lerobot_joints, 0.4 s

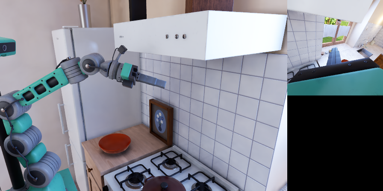R joints 34 -21 5 86 6 36 151, 475 -319 1551, 74 -61 -29, -46 -77 44, 0. Torso joints 575. Camera 68 -841 1724, 51 81 -31, 84 -54 -3
{"j1.pos": 34.2, "j2.pos": -21.1, "j3.pos": 5.5, "j4.pos": 86.4, "j5.pos": 6.2, "j6.pos": 35.9, "j7.pos": 150.7, "grip.pos": 0, "t1.pos": 574.8}

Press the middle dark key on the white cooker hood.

{"j1.pos": 59.3, "j2.pos": -15.4, "j3.pos": 3.9, "j4.pos": 78.5, "j5.pos": -24.1, "j6.pos": 29.5, "j7.pos": 151.6, "grip.pos": 0, "t1.pos": 574.8}
